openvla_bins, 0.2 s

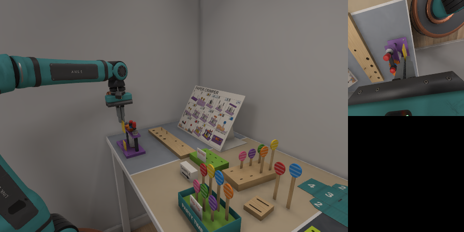R -246 17 927, 4 95 30, -86 19 -47, 3. Base. Camera 1281, -4 -95 -31

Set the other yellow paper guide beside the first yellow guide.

116 127 158 128 130 128 0 128 128 128
